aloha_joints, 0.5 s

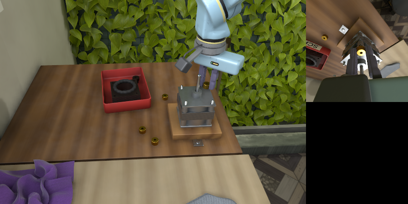R joints 7 40 -43 106 20 57 44, 458 -296 106, 0 0 -100, -81 59 0, 16. Torso joints 461. Camera 618 215 463, -5 -77 -63, -100 6 1
[0.125, 0.689, -0.742, 1.842, 0.344, 0.993, 0.765, 0.23, 0.461]

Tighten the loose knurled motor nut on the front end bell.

[-0.045, 0.843, -1.070, 1.859, 0.559, 1.184, 1.635, 0.00, 0.461]
